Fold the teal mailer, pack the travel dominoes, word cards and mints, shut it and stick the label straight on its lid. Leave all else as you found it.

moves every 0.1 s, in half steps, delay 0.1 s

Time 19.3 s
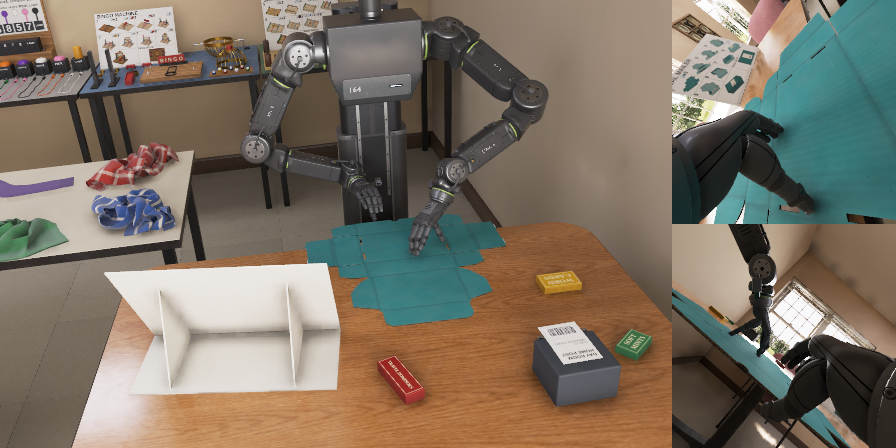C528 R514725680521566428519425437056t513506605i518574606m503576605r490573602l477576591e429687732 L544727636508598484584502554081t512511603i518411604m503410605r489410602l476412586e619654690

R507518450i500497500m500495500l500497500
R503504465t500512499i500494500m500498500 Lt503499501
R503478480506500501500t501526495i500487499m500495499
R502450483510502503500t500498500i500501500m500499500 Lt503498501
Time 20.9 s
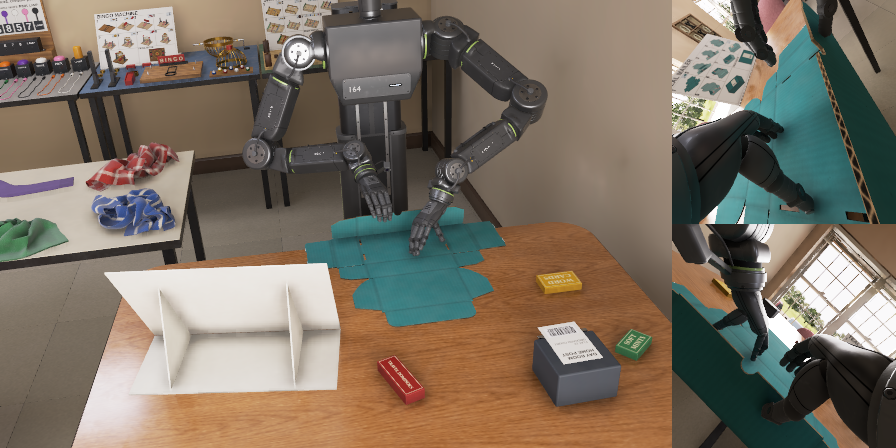C528 R517713651512591460526458413051t512506604i518570605m504570605r490570602l477572591e434686713 L544727636508598483584502554081t512511603i518411604m502410605r489410602l476412586e619654690

R503522468t500509500 Lm504501501
R501512482t501509500 Lt505497501
R500488493505498504500 Lm504501501
R497468500511494504500
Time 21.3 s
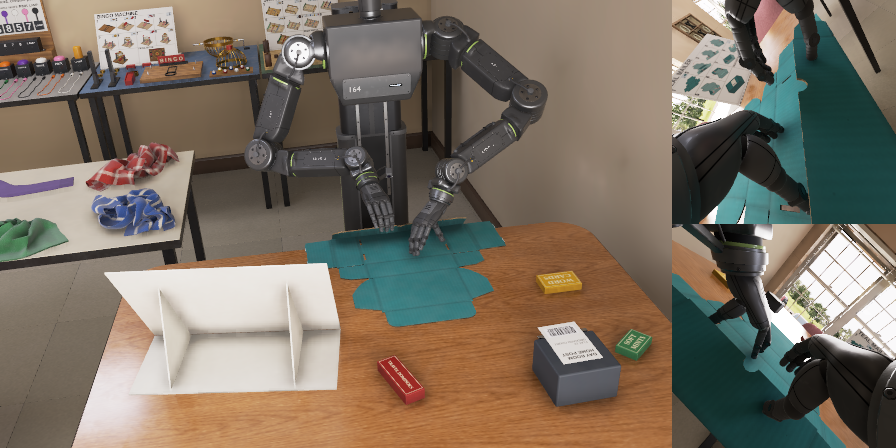C528 R518716645512593464527463411049t512508604i518570605m504570605r490570602l477572591e436686709 L544727636508598483584502554081t513511603i518411604m503410605r489410602l476412586e619654690

R497452502515490506500t501509500 Li500501500m505501501
R495446506516488505500
R496458505t500504500
R497476502507496502500t500502500
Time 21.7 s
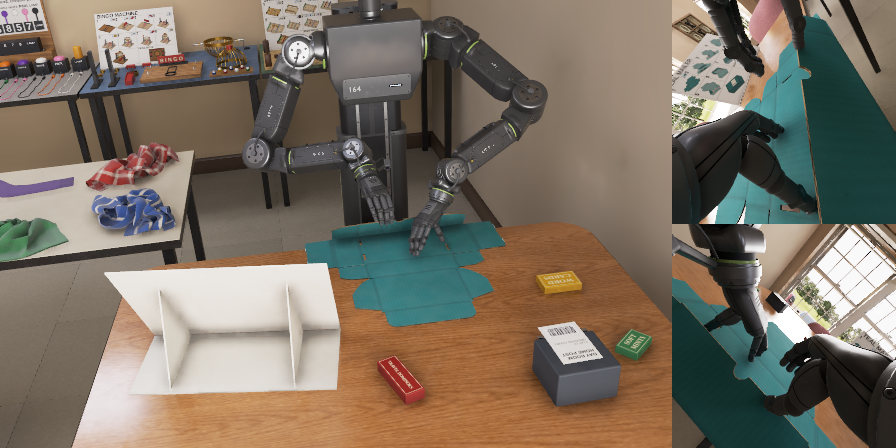C528 R518710646511595471532469410043t513514605i518570605m504570605r490570602l477572591e434684706 L544727636508598483584502554081t513512603i518412605m503410605r489410602l476412586e619654690

Rt499495500 Lt504495502
R500498500501500502500t499493500 Li500499500
hold
Li500498500
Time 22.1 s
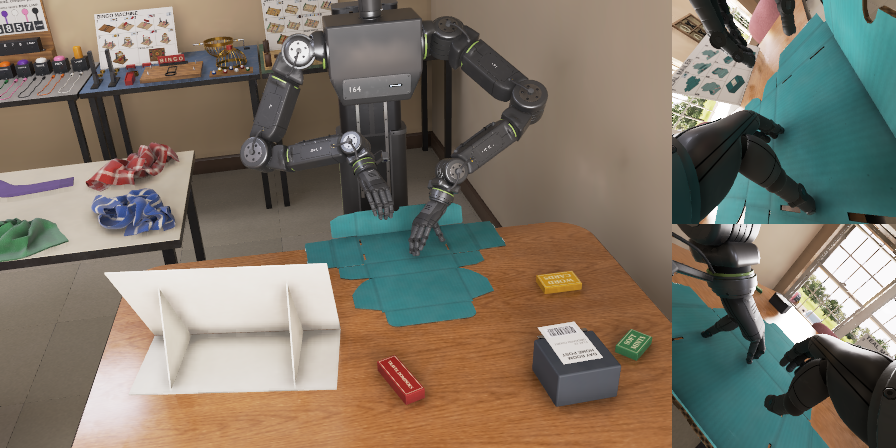C528 R517707647510596474534472410046t512511605i518570605m504570605r490570602l477572591e434683704 L544727636508598483584503554081t513511603i518412605m503410605r489410602l476412586e619654690

Li499499500
Lt504495502
R500508497504498502500t500494500i500505500m500505500r500505500l500505500e496494491 L501510504
R502520496508492504500t500489500i500511500m500511500r500510500l500509498 L501486504
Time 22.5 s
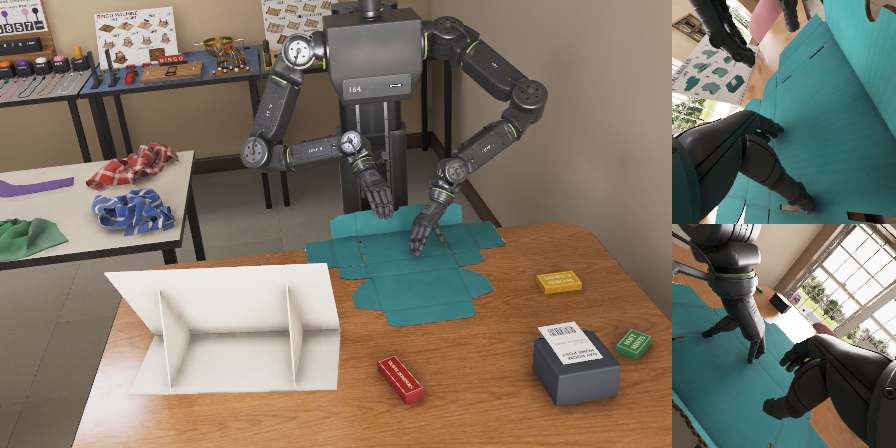C528 R517707647510596474534472410050t512508605i518571605m504571606r490571602l477573592e434683704 L544727636508598483584502555081t513511603i518411604m503410605r489410602l476412586e619654690

R502532496512488506500t501484500i500515500m500515500r500512500l500512496 L507464502508496501500t503495501
R502538496513486508500t501485499i500515499m500515500r500512500l500509496 L519444498514484509500m503503501
R502540499516486508500l500507497 L539436495527468519500t499500500m500501500
R503540500516486508500r500507500l499505497 L561444491540448530500t497503499m498500499
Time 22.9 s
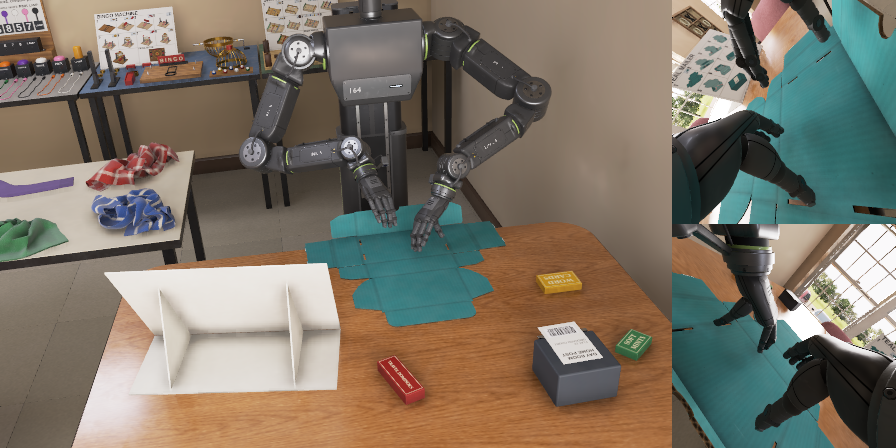C528 R518713646508598481541480411081t513491604i518589604m503588606r490586602l477585587e433682701 L546721636506599490580501560081t516506604i517412605m507411606r489410602l476412586e622650690

R503542498517486509500 L580454487552434538500t497504499e544452522
R505544496517484509500 L589460482558426544500m497499499e542458526
R504542495516484508500 L594462481561424544500e540468533
R503542498516484508500l500502499 L593462484561422544500e535480536
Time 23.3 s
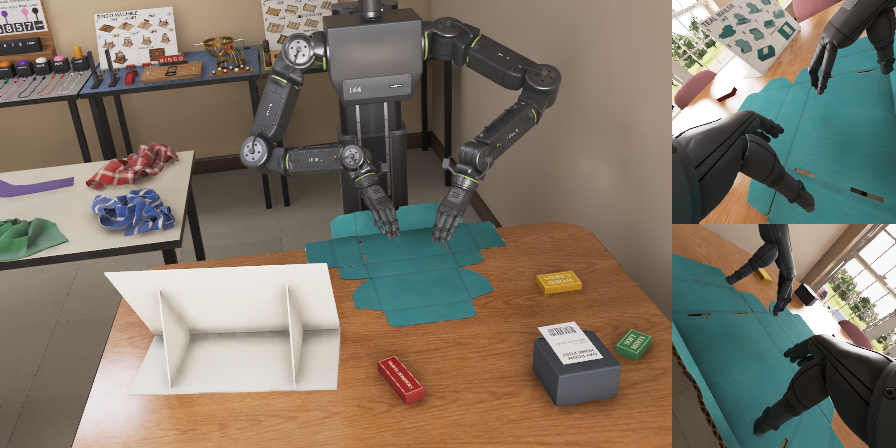C528 R518720646504600491549490413081t513490603i518588605m503589606r489590602l477586587e434681698 L559714634483597518553494585081t513510603i517412605m504410605r489410602l476412586e629643694

R502540499513486508500 L593462484561422544500e531482534
R502538499512488506500 L593462487561422544500
R502534499509492506500 L593464487561422544500
R500530500 L593466490559422545500
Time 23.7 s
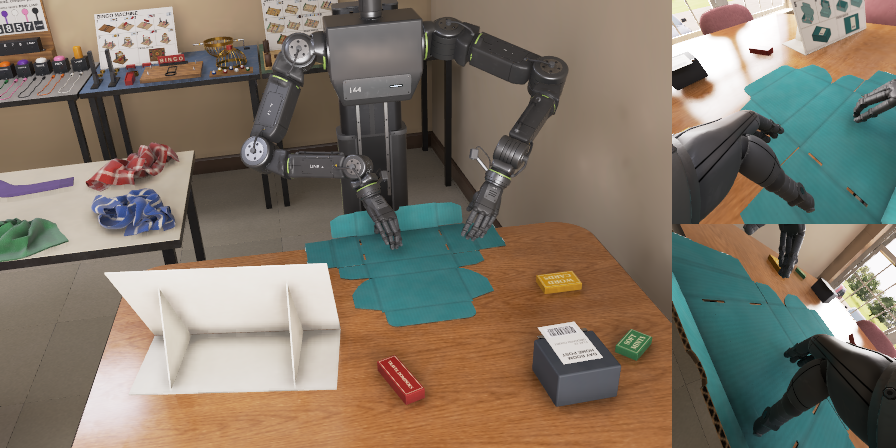C528 R519725645501600498555498416081t513490603i518588605m503589606r489590602l477587586e435680696 L571708632454582533522474594081t513510603i517412605m503410605r489410602l476412586e633641699

R500522503496498501500 L587474492555428543500
R496516508480500497500m500501500 L575490493548438536500
R496512511468500497500 L554514494535456526500
R495508514459500496500 L532540496522474516500
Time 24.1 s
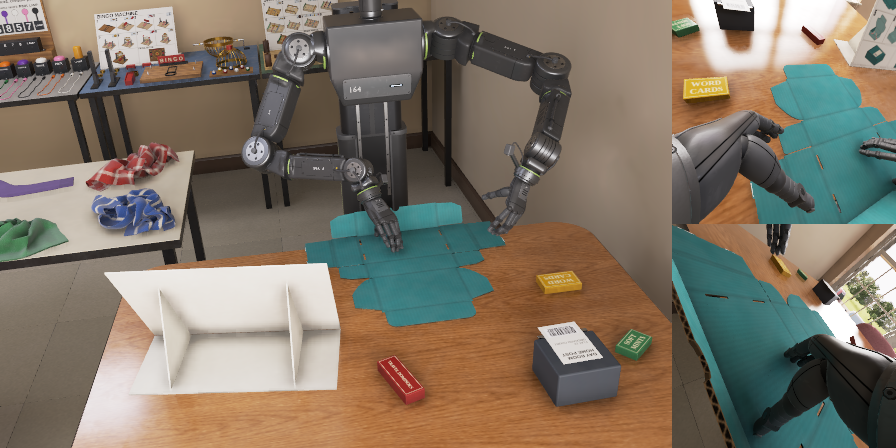C528 R519727645501600493556494417081t513489603i518588605m503589605r489590602l477588586e436680696 L583704630426559532496449586081t513510603i517412605m503410605r489410602l476412586e636640704

R495508516455500497500t500501500 L514546499510486507500
R495508516452500494500e489522558 L503534500
R495508514461500495500 L489526496505496504500
R494510509472500496500 L475530484512494509500
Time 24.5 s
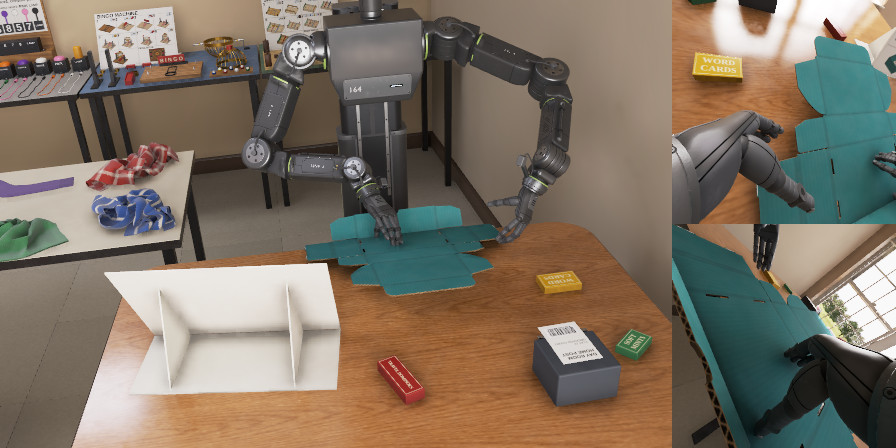C528 R519725646503596471555474420081t512489603i518588605m503591605r489590602l477588586e434683704 L586710630420553529491442581081t513510603i517412605m503410605r489410602l476412586e635644704

R496512505 L452532476515492513500
Rt502500501 L429526476514490512500
Rm502498501 L411514479510492510500e467516463
Rt503500500m502498501 L399504483506492508500
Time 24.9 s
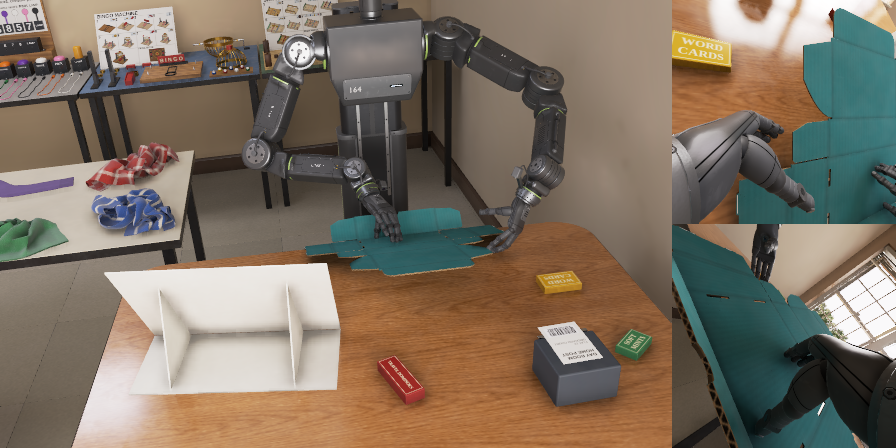C528 R519725647503593463555468423081t511490603i518588605m502591605r489590602l477588586e434685707 L579714627416545529492436576081t513510603i517412605m503410605r489410602l476412586e630648699

L395498487505494506500
Rt504500500m502497501 L394496490502494506500
R496514498504498499500 L410498493501496504500
R496516495517500499500m502496501 L432500496498496504500i501499500
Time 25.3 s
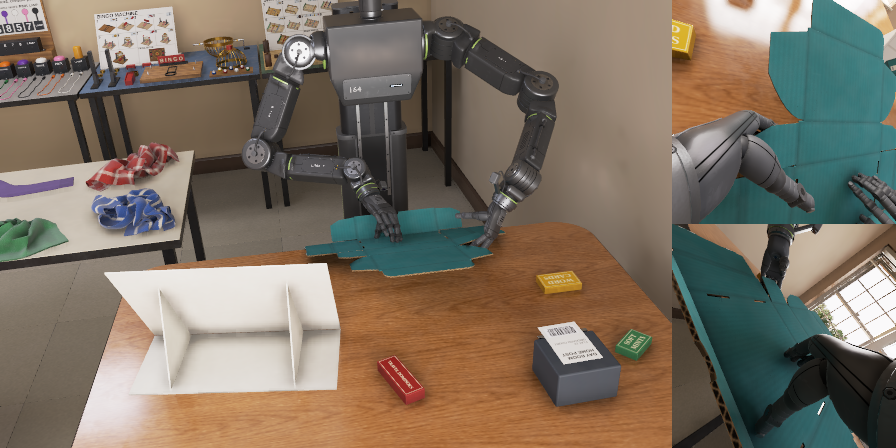C528 R519725647503593463555467423081t511490603i518588605m503591605r489590602l477588586e434685708 L563714625413541527492434574081t513510603i517411604m503410605r489410602l476412586e626650694

R497520490531500501500t504499500 L458502501497498502500
R498522487541500504500 L473504508494500502500
R498526487546500505500t505503502 L486506508492500499500
R498528487549500505500t505504502 L492504509489500498500
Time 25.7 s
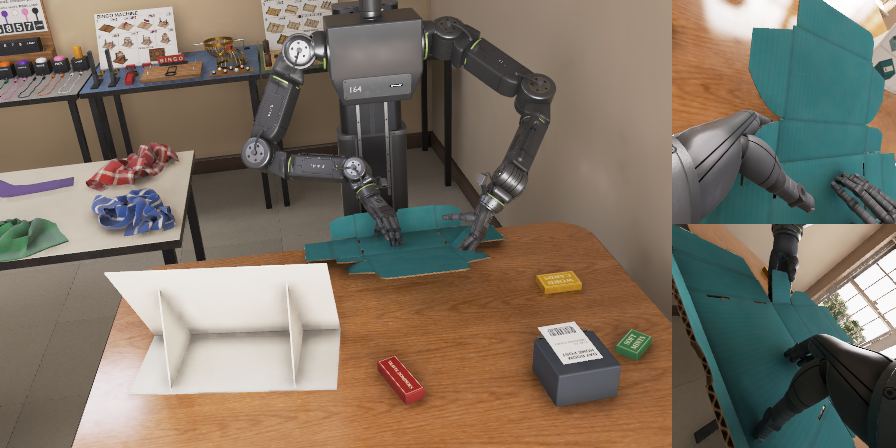C528 R519726646502597478555480419081t512486602i518588605m504589605r489590602l477588586e434683703 L557715625412541525492435575081t513510603i516406602m503410605r489410602l476412586e623651693

R497528490544500505500t505505502 L492504516479502496500i502506503
Rt504506502 L492502526467504493500i503508504
R497524500t504508503m500500503 L492504539452504489500i503510504e534488535
Rt503509503m500501503 L491506544442506486500i504510504e535484536
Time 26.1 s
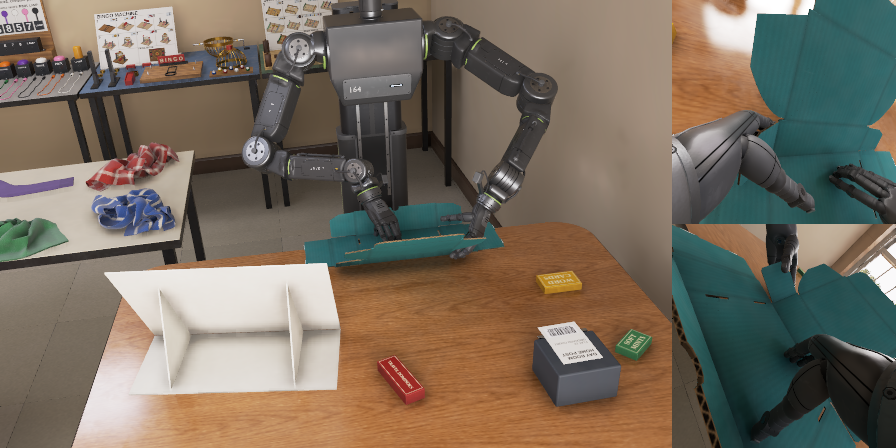C528 R519727645501600497555497417081t514485602i518588605m504587604r489590602l477588586e436680696 L556716627413546521490444582081t513510603i516406602m503410605r489410602l476412586e625651695

Rt502509503m499502503 L491512544436506486500i503511504e529498541
Rt502509503 L487518540434510485500i502512504e518538559
Rt502510503m499502503 L485524536432512486500i501512504
L487528532431512485500i500512504
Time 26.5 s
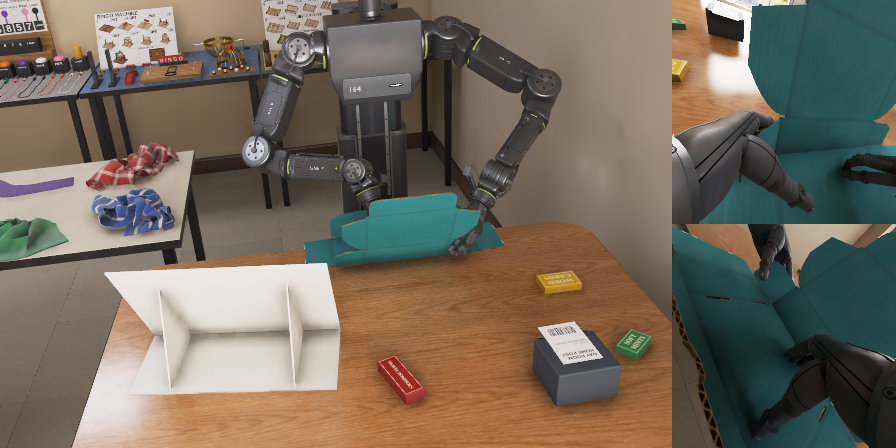C528 R519727645502600496556496417081t513487602i518588605m504588605r489590602l477588586e436680696 L556719633418558503490481598081t513510603i519408603m503410605r489410602l476412586e630654705

Rt502510503m500503503 L488530524431508485500
Rt502510503 L494534512432504486500i500512504
Rm500504502 L498536501433502488500
Rm500504501 L499536496436502491500
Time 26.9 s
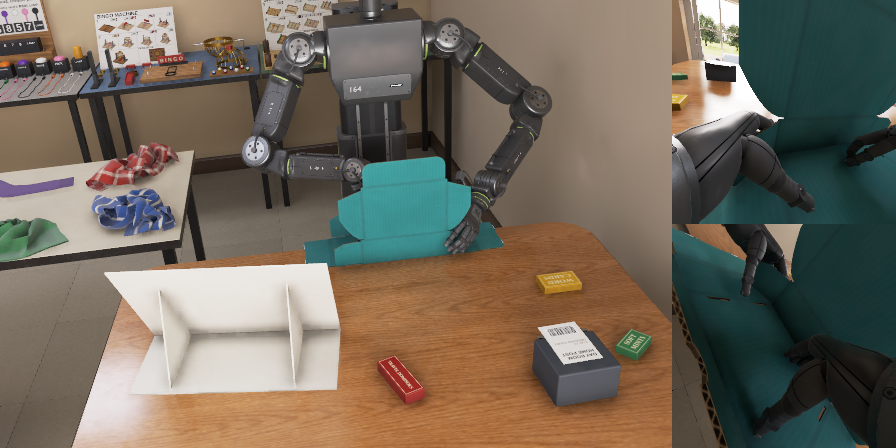C528 R519727645502600496555496417081t513489603i518588605m503589606r489590602l477588586e436680696 L555722635422560486493514599081t513510603i518414605m503410605r489410602l476412586e628667716

L499532496447500493500i500505501
Rt501509502 L499526498466500495500
R499526498508500504500 Lt493499500i500504501
Rm500504500 Lt491499500i501504501
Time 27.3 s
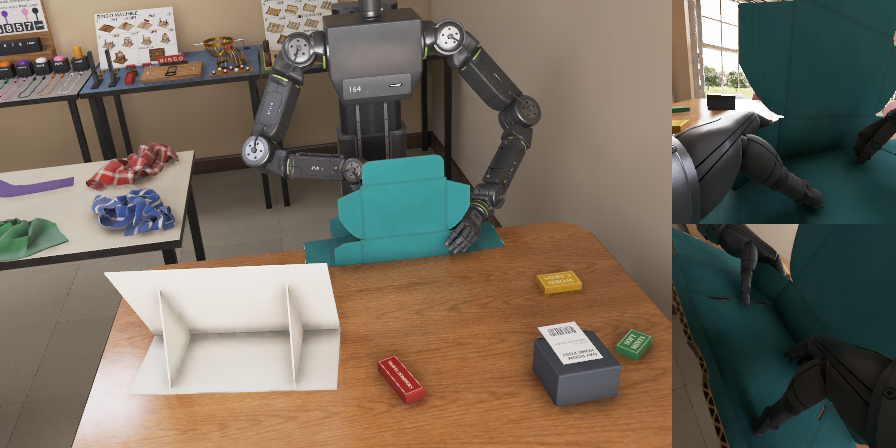C528 R519727646502600496555496417081t513489603i518588605m503589606r489590602l477588586e436680696 L556724633423557471494539592081t524511603i518414605m503410605r489410602l476412586e622675722

Lt486499500i501503501
Lt484499500i501502501
Lt481499500
Li500502500
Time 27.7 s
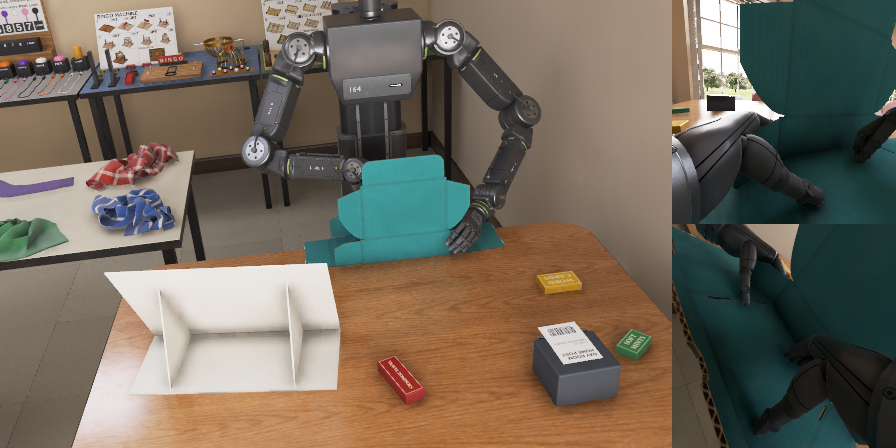C528 R519727646501600497556497417081t513489603i518588605m503589605r489590602l477588586e436680696 L556724633423557472494538592081t524510603i518413605m503410605r489410602l476412586e622675722

L494518499t479500499i500502500
Lt480501498i500501500
Lt478501498
Rt501509502 Lt477502497
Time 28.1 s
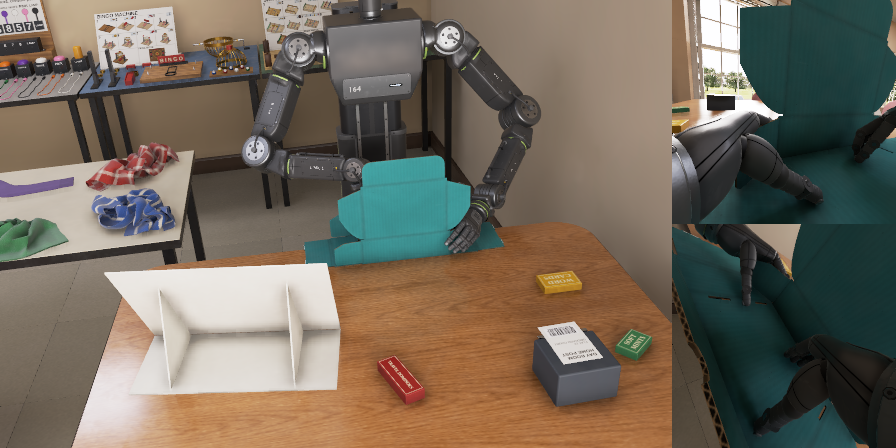C528 R519727646501600497556497417081t513490603i518588605m503590605r489590602l477588586e436680696 L555724634422556472494538592081t523509604i517413605m503410605r489410602l476412586e622675722

Lt475502496i501500500
Lt474502496
Rt501509502 Lt473503496i501500500
hold
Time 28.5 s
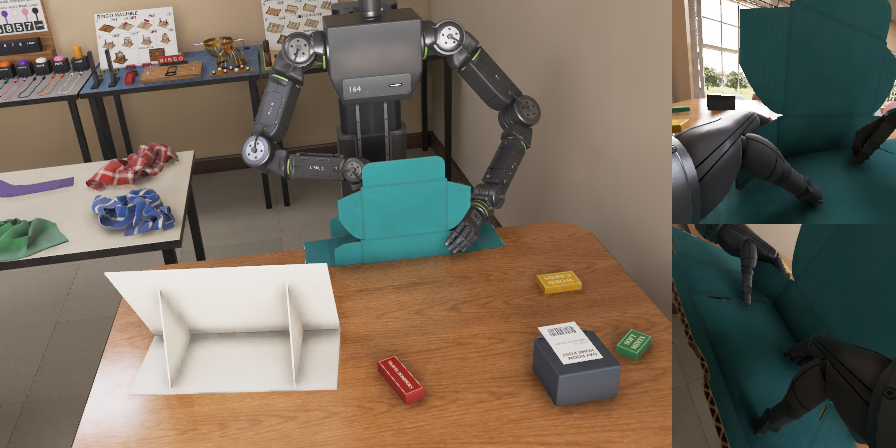C528 R519727646501600497556497417081t513490603i518588605m503590605r489590602l477588586e436680696 L555724634422556472494538592081t523509604i517412604m503410605r489410602l476412586e622675722

Lt475504495i501502500
Rt501508502 Lt475504495i501503501
Rt501507501 Lt473504495i501505502
Rt501506501 Lt475505495i501506502
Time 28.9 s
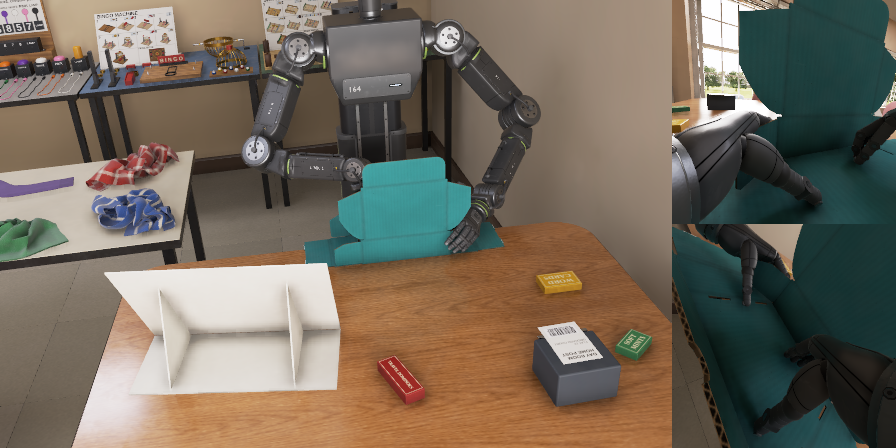C528 R519727646501600497556497417081t513490603i518588605m503590605r489590602l477588586e436680696 L555724634422556472494538592081t522509604i517413604m503410605r489410602l476412586e622675722

Rt501505500 Lt475505495
Rt501503500 Lt476505495i501505501
Rm501502502 Lt476505495i501505501
Lt476506495
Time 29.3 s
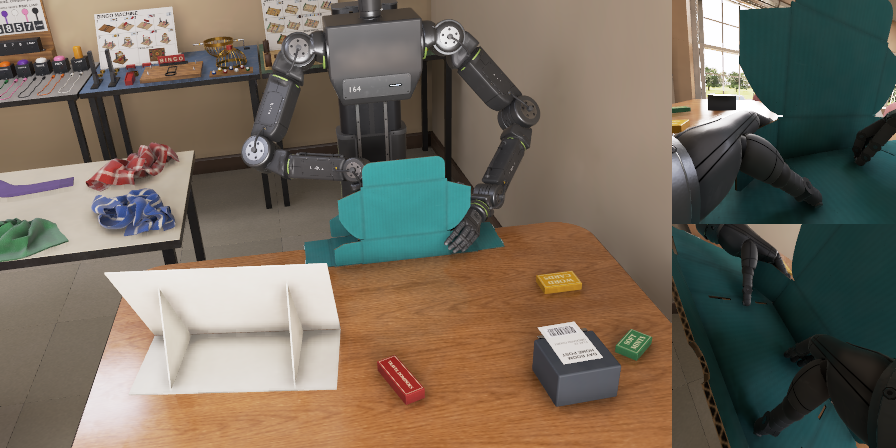C528 R519727646501600497556497417081t513489602i518588605m503590605r489590602l477588586e436680696 L555724634422556471493538592081t522510603i517416605m503410605r489410602l476412586e622675722

Rt500505501
Li501504501
R495518496508504501500 Li501505501
R482494496512512493500m501503501
R460474493516520485500 Lt475506494i501506501
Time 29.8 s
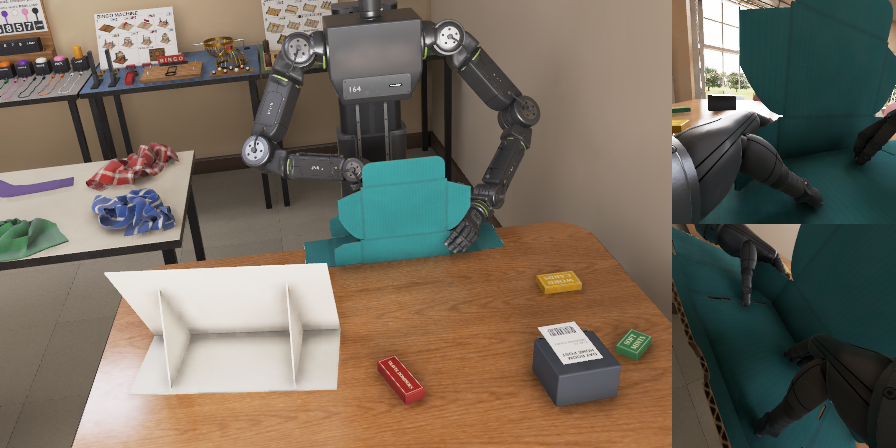C528 R519727646502600497555497416081t513490602i518588605m504590606r489590602l477588586e436680696 L555724633422556471493538592081t522511603i517417605m503410605r489410602l476412586e622675722

R426464486519526478500e431468518
R397460483518528474500t500497500m499498499e408452527 Li501506501
R373468478514530472500m499497499e393440538 Lt473504495
R361476475513530470500 Li500505501
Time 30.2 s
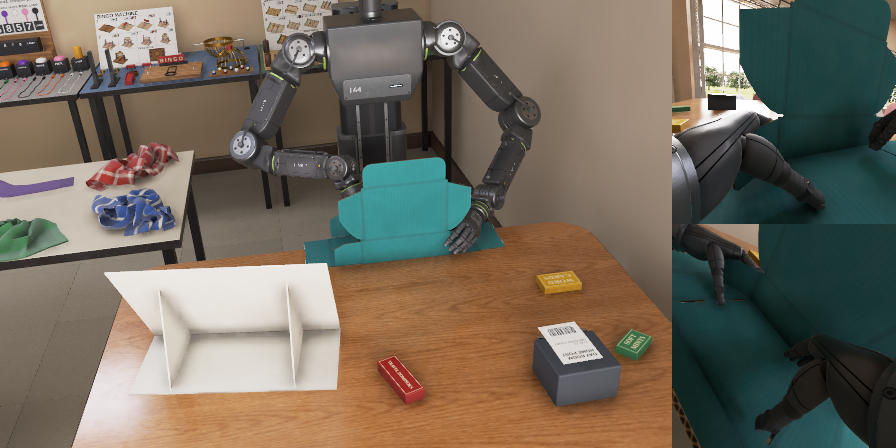C528 R505721644516599506541499409081t513491603i518588605m504591606r489590602l477588586e423674700 L555724633422556471493538592081t523513603i518420606m503410605r489410602l476412586e621675723

R355482475513530470500t500498500
R359484484511530469500 Lt474504495
R376488509510532470500 Lt475504496i500504501
R401494542508532471500
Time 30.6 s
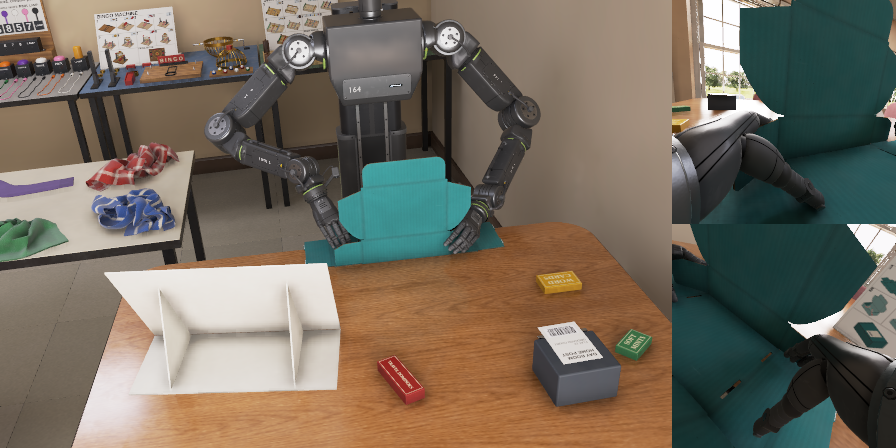C528 R486719641531595508527499404081t513489603i518588605m503590606r489590602l477588586e411666706 L555724633422556471493538592081t523513603i518421606m503410605r489410602l476412586e621675722

R438498577506530475500
R478502590504526479500 Lt476503496
R524504577503518485500 Lt474503496
R558504546 Lt474503496i500504501
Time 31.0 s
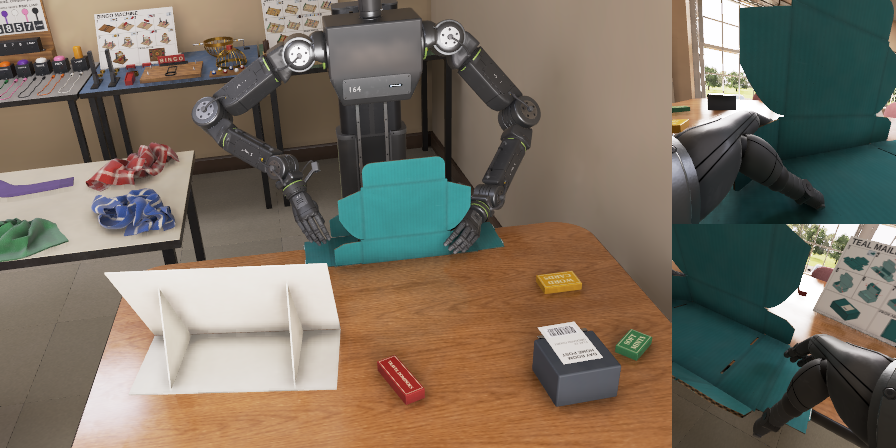C528 R477718652545589504511499401081t513489603i518588605m503590606r489590602l477588586e401657719 L555724633422556471493538592081t523512603i518420606m503410605r489410602l476412586e622675722

R573504507502506496500 Lt474503496
R569504472 Lt474503496
R555502443 Lt473503496i500505501
R547502429
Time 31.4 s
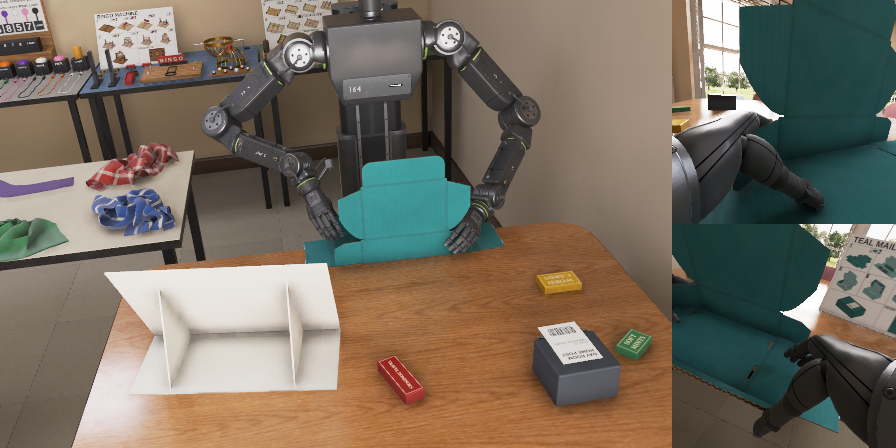C528 R487718653547588503508500400081t513488603i518588605m503590606r489590602l477588586e406665722 L555724633422556471493538592081t523512603i517420606m503410605r489410602l476412586e622675722

R555500430 Lt471502495
R567500446t501502501e558542448 Lt470501495i500504501
R571500468
R570502490 Lt468500494i500503500
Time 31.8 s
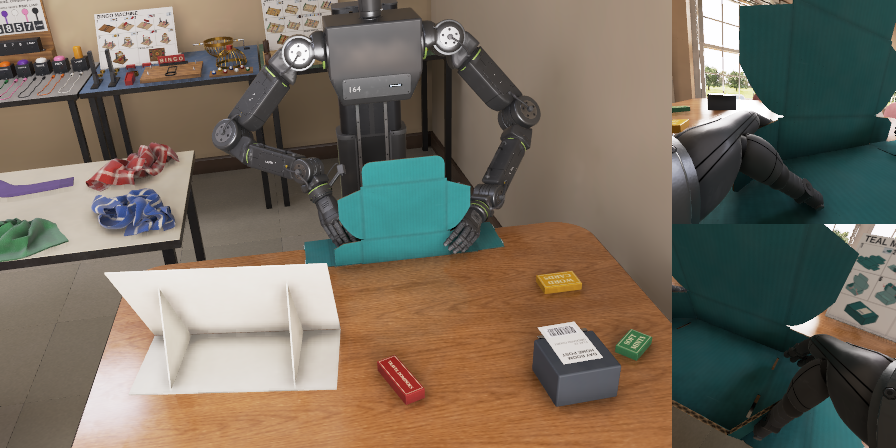C528 R496718643547588504508500400081t511488602i518588605m503590606r489590602l477588586e414672713 L555724633422556471493538592081t522512603i517420606m503410605r489410602l476412586e622675722

R565502506t503504502
R557502512t505505502 Li501502500
R538502511t505503502
R504502502t505501501
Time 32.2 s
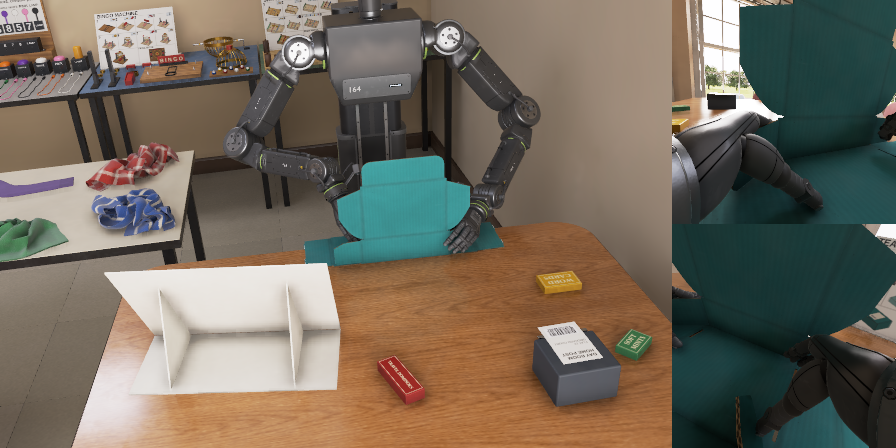C528 R506719643547588504508500400081t511491604i518588605m503590606r489590602l477588586e422678710 L555724633422556472493537593081t521512603i517420606m503410605r489410602l476412586e622675722

R444504485503500498500 Lt469500495i501502501
R393504471505500496500t502499500 Lt470501495
R357504461509500496500 Lt471501495i501503501
R357502448511508492500t498498500
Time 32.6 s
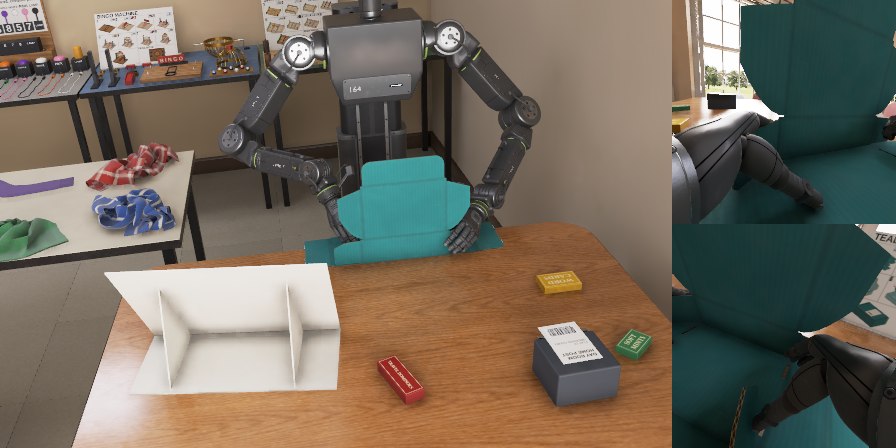C528 R495719640548587506508502400081t515491604i518588605m503590606r489590602l477588586e415672711 L555724633422556472493537593081t522512603i518419606m503410605r489410602l476412586e622675722

R386500429516520485500 Lt472501495
R431500419520530480500t498499500 Lt470500495
R490502430519528478500
R534504459517518482500t499499500 Li500503500
